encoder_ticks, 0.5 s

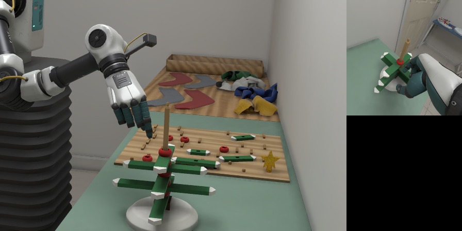R joints 33 38 89 12 -85 66, 563 -531 189, 32 13 -94, 41 -91 1, 24, tips 16 20 124, 15 74 125, 6 44 74, -9 40 66, -21 39 60. Torso joints 304. Base. Camera 758 -1550 513, -13 95 -27, 99 14 5
2425,2483,3062,2181,1079,2803,24,16,20,124,15,74,125,6,44,74,-9,40,66,-21,39,60,304,0,0,2048

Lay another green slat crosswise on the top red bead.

2442,2202,3069,1827,995,2909,24,15,20,124,15,74,125,6,43,73,-9,40,66,-21,39,60,304,0,0,2048
